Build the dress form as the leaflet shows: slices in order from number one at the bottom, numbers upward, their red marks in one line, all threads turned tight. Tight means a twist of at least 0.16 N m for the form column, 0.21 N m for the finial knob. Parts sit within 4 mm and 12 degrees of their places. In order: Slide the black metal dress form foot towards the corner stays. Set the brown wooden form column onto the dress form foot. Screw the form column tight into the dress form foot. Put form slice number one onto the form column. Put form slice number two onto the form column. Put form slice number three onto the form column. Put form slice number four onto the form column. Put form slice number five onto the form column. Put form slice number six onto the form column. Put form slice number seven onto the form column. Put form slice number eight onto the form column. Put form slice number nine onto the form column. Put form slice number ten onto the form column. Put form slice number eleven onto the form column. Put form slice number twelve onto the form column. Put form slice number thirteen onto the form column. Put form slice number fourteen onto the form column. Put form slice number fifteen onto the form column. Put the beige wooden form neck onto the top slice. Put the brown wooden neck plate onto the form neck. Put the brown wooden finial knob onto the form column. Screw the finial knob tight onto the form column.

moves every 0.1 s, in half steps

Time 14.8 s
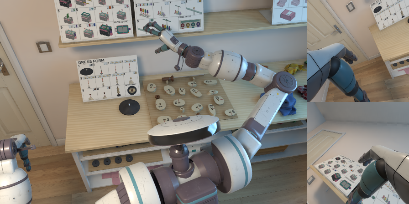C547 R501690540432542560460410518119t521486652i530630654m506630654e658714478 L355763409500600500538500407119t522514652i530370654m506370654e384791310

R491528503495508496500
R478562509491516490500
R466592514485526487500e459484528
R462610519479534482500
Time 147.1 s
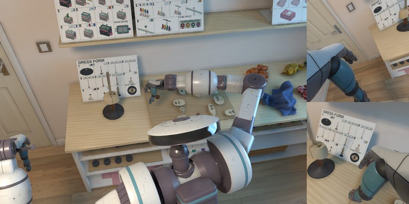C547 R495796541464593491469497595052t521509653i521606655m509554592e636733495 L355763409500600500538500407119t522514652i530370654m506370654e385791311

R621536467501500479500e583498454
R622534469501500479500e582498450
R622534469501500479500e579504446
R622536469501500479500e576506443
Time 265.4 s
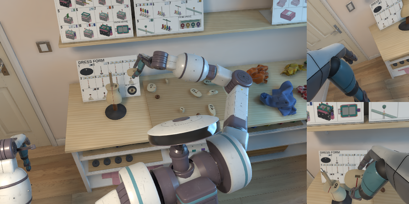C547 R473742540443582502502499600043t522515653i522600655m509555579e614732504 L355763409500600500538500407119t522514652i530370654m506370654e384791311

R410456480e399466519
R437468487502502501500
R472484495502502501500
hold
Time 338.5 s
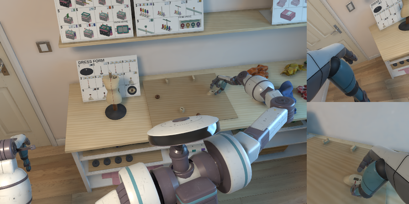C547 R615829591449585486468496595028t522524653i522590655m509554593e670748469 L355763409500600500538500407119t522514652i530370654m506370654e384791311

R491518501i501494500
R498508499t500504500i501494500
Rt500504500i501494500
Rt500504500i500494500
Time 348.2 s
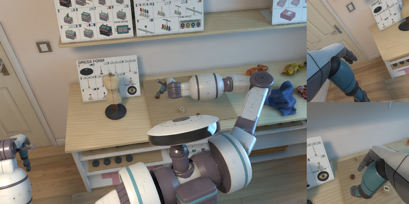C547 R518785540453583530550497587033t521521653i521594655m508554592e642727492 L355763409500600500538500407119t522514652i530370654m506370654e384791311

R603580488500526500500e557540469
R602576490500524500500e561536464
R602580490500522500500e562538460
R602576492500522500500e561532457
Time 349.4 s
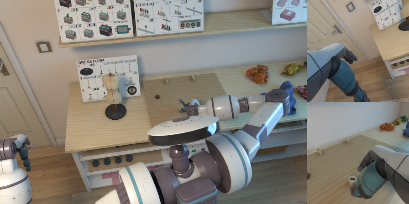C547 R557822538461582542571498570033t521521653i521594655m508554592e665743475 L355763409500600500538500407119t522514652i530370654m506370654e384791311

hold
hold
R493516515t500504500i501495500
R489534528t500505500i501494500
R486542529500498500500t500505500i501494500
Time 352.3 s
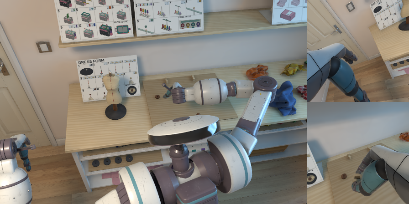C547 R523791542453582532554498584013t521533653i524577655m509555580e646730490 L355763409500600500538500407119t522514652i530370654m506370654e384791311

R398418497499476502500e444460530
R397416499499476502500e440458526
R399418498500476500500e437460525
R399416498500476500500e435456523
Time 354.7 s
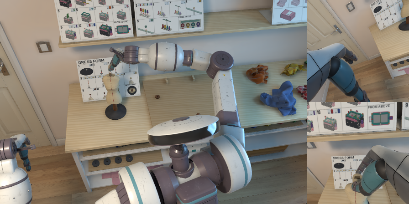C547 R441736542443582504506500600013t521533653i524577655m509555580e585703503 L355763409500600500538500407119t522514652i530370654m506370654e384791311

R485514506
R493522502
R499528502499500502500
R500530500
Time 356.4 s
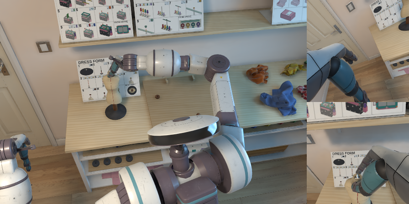C547 R439748543442582503506500600016t521531653i523579655m509555580e584710505 L355763409500600500538500407119t522514652i530370654m506370654e385791311

R528460497t500499500i500501500
R555460493t500497500i499503500e553480493
R578470493t500494500i499508500m500500502e575488491
R587478493t500492500i498511500m500501505e586492489
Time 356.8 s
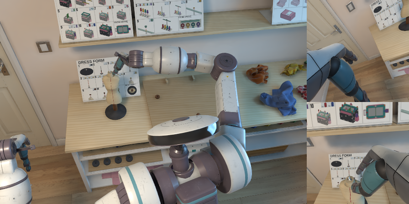C547 R449741542442582504506499600020t521528653i523582655m509555580e594707503 L355763409500600500538500407119t522514652i530370654m506370654e385791311

R578480495t500490500i498512500m500499505
R547488497t500489500i499512500m500500507
R516500497t500489500i499511500m500500507
Rt500489500i500511500m500500507
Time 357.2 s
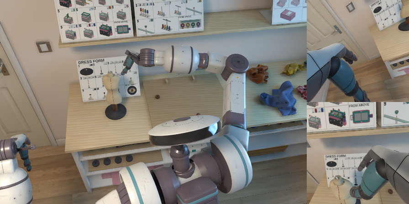C547 R461738541442581504506500600038t521518653i521596655m509555587e605706502 L356762409500600500538500407119t522514652i530370654m506370654e385791311

R496502501t500489500i500511500
Rt500489500i500511500
Rt500489500i500511500
R504498501t500489500i500511500
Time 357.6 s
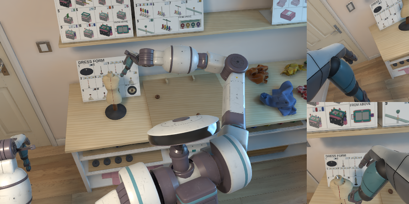C547 R460739541442582503506500600061t521502653i521612655m509555593e605706502 L355763409500600500538500407119t522514652i530370654m506370654e384791311

Rt500489500i500511500
Rt501489499i501510499
R500500500t501492498i501509498
hold
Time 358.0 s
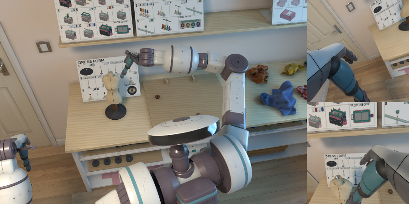C547 R460739541442582503506500600082t522488653i522626654m509555593e605706502 L355763409500600500538500407119t522514652i530370654m506370654e384791311

Ri500503499
hold
hold
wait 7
R518530515499494496500t500508502i500498501
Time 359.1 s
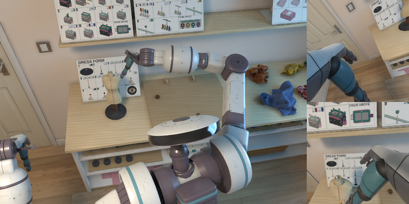C547 R460739541442582503506500600085t522486651i522629653m509555593e605706502 L355763409500600500538500407119t522514652i530370654m506370654e384791311

R538562530501488492500t500512502i500495502e532528500
R555586544500484487500t499514501i499492501e545536498
R561592546499480483500t499513500i499490501e546534496
R562598546501474479500t500511500i500491500e541538497
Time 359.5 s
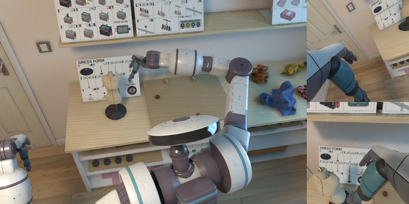C547 R470755549450587497495500600064t521502653i521617656m509555593e613713501 L355763409500600500538500407119t522514652i530370654m506370654e384791311

R558596547503472478500t500510500i500496498e535534497
R558596547504470476500t500509496i500498498
R559598545504468476500t501510489i500497499
R559600545506468475500t502510484i500493500e517532499
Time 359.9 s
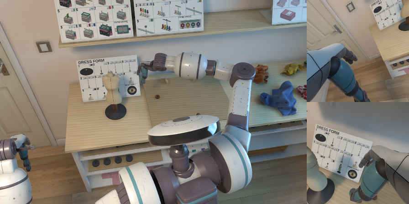C547 R483775558467594490473500596048t522515649i521612655m509555593e619721501 L355763409500600500538500407119t522514652i530370654m506370654e385791311

R558598547510468476500t502507487i500490496e515526499
R559596545510468476500t501505490i501489490e511526499
R559596543510470478500t501503495i502490485e511530499
R557592543513472481500i503492485
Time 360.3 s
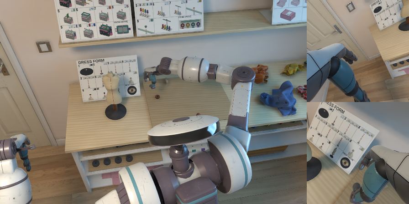C547 R495793566484598491454500589033t524523635i522598648m509555593e621726501 L355763409500600500538500407119t522514652i530370654m506370654e384791311

R560604541513474481500t500503499i499501503
R558600541511478485500t500499500i500502501e509536499
R553598537509482486500t500499500i501498495
R538590525507488492500t500500503i501496496m500500499
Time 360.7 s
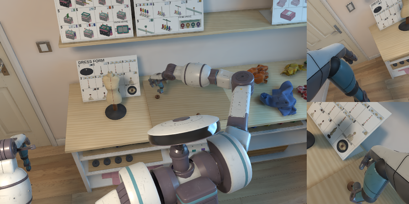C547 R509817576499600498437501578030t524524633i524594640m509555593e623734501 L355763409500600500538500407119t522514652i530370654m506370654e385791311

R519576513503494497500t500505501i501494498m500499496
R507544504503498499500t500500499i500499497m500499500
Rt500499500i500500499m500500501
Rt500502499i500498499m500500499
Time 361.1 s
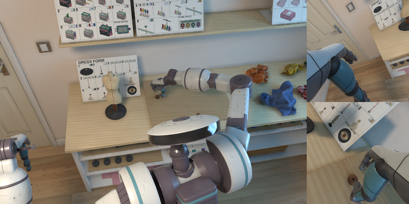C547 R511827578501600500435500576025t524526634i525590636m509554591e622740501 L355763409500600500538500407119t522514652i530370654m506370654e385791311

Rt500499499i500501499m500500501
Rt500499499
Rm500500502
R499502502
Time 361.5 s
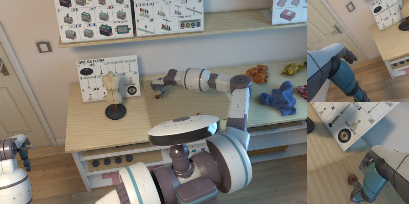C547 R511827578501600500435500576027t524526633i525591635m509554592e623740501 L355763409500600500538500407119t522514652i530370654m506370654e385791311

R497502501
hold
hold
hold
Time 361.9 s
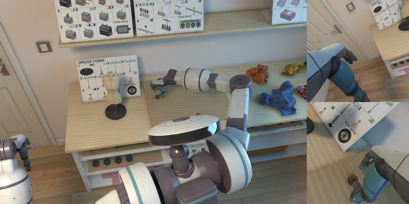C547 R511827578501600500435500576027t524525633i525592635m509554593e622740501 L355763409500600500538500407119t522514652i530370654m506370654e385791311

R501518498e495500503
R501534498
R501542498
R498534499
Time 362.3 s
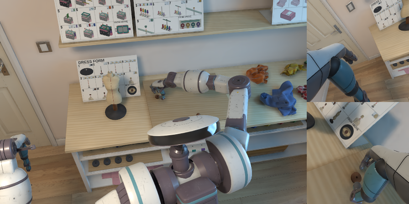C547 R511834578501600500435500576027t524525633i525592635m509554593e621741502 L355763409500600500538500407119t522514652i530370654m506370654e384791311

R501526498
R500516500
hold
hold
R501504498
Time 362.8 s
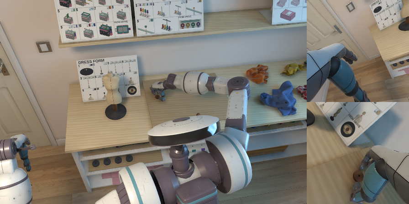C547 R511837578500600500435500576027t524525633i525591635m509554593e621744502 L355763409500600500538500407119t522514652i530370654m506370654e384791311

hold
Rt500502500i500499501
Rt500505500i501496501
Ri501495500
Rt500504500i501495500
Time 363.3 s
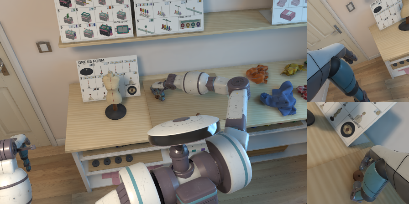C547 R511836578500600500435500576024t524528633i525590635m509554593e621744502 L355763409500600500538500407119t522514652i530370654m506370654e384791311

Ri500495500
Rt500502500i500495500
Ri500495500
Rt500502500i501495500
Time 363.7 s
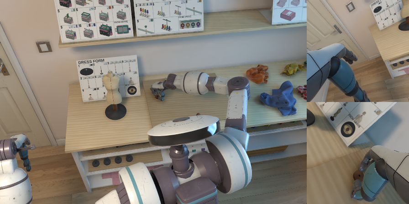C547 R511837578500600500435500576017t524532633i525584635m509554593e621744502 L355763409500600500538500407119t522514652i530370654m506370654e384791311

Rt500503500
Rt500500499i500499500
Rt500503499i500497499m500500497
Rt501506498i501494498m500499496
Ri501493498
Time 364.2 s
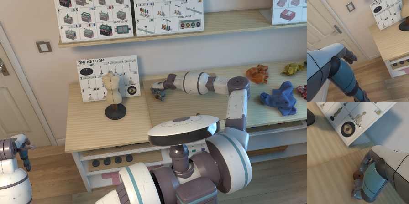C547 R511837578500600500435500576014t525533633i526582635m509554590e621744502 L355763409500600500538500407119t522514652i530370654m506370654e384791311

Rt500508498i501492498m500500496
Rm500500496
Ri501491497m500500496
Rm500500496
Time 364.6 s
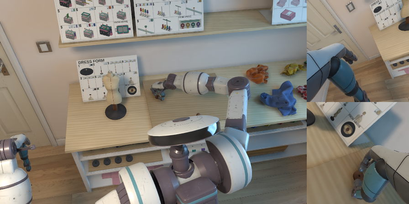C547 R511837578500600500435500576014t524534633i526582635m509553585e621744502 L355763409500600500538500407119t522514652i530370654m506370654e384791311

R500498500m500500496
R500470500
R496434499m500501497e509468499
R487406489500504500500e509448497
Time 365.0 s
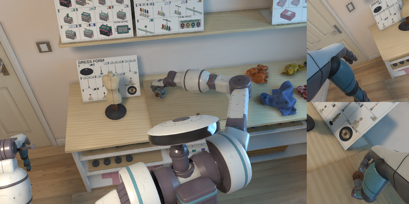C547 R511828578500600500435500576014t524533634i526581635m509554581e622741501 L355763409500600500538500407119t522514652i530370654m506370654e384791311

R475398473500510500500e505446497
R459400459500514500500m500501498e496454501
R446408448498516499500e484454503
R439410442498518499500e475456506
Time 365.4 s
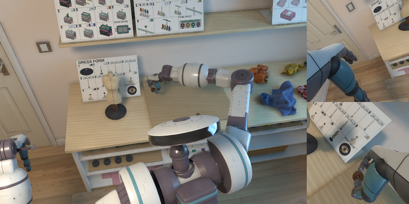C547 R502808568500600500444500583015t524533634i526581635m509555578e621731501 L355763409500600500538500407119t522514652i530370654m506370654e385791311

R438406441500518500500e468452506
R438410439499520497500e462450506
R438402441501522498500e454444506
R438408439498522499500e447448506
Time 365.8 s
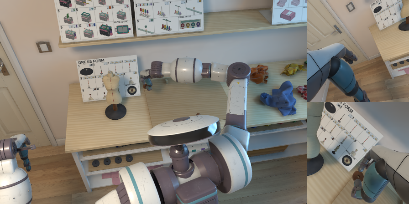C547 R489788556500600500457500590015t524533634i526581635m509555578e614720503 L355763409500600500538500407119t522514652i530370654m506370654e384791311

R438410441500522500500e442444504
R440410440499522497500e436442502
R438406439499522497500e433438499
R438408439498522499500e425440496
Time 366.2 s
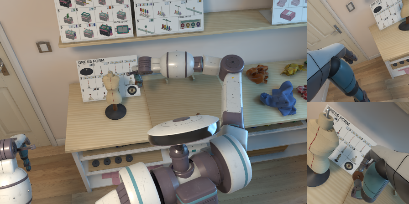C547 R477769543500600500472500596015t524533634i526581635m509555578e602709503 L355763409500600500538500407119t522514652i530370654m506370654e384791311

R438408441500522500500e425438492
R434410444501520498500e420438488
R429410453501518498500e412442485
R417418476499516497500e402454484
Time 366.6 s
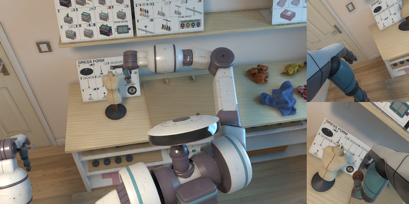C547 R463750532500600500486500599015t524533634i526581635m509555578e586696501 L355763409500600500538500407119t522514652i530370654m506370654e384791311

R409428501498516499500e394464481
R415450522500512500500
R431468530502508501500t501508496i501493497
R463484521
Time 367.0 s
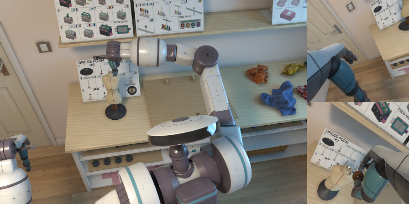C547 R447741536500600499494501600015t524533634i526581635m509555578e565691497 L355763409500600500538500407119t522514652i530370654m506370654e384791311

hold
hold
hold
hold
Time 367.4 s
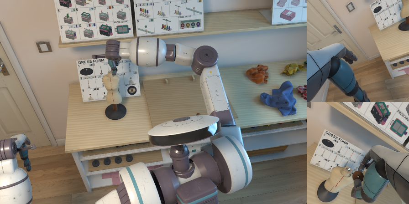C547 R447740537500600500494500600015t524533634i526581635m509555578e564691497 L356763409500600500538500407119t522514652i530370654m506370654e384791311

hold
R497502501
R497502501
hold
hold
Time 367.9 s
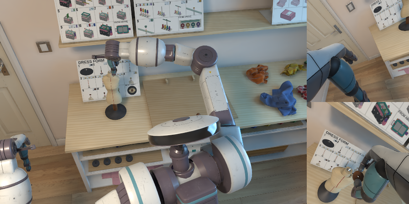C547 R446741537500600500494500600015t524533634i526581635m509555578e564692497 L355763409500600500538500407119t522514652i530370654m506370654e384791311

hold
R485502512496500507500
R471506524491500514500
R467512529490500516500
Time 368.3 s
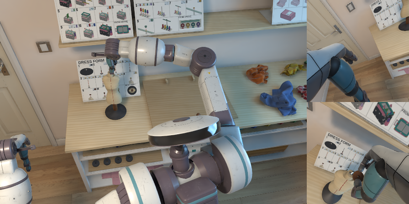C547 R443741539495600497494503600015t524533634i526581635m509555578e562694498 L355763409500600500538500407119t522514652i530370654m506370654e384791311

R470512526494500513500e490520505
R482510515495500509500e495510503
R492510506498500506500
R497512501
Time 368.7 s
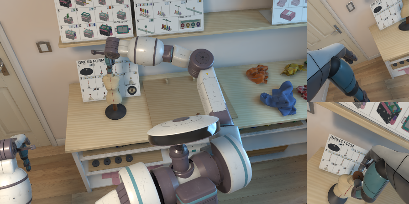C547 R438744542489599493493507600015t525533634i526581635m509555578e561697499 L355763409500600500538500407119t522514652i530370654m506370654e384791311

R500514500
R500516500
R500520500
R500526500
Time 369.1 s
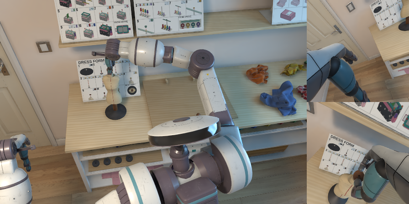C547 R438746542488599493494506600014t525534633i526580634m509555578e561698499 L355763409500600500538500407119t522514652i530370654m506370654e384791311

R499526502
hold
R501502498
hold
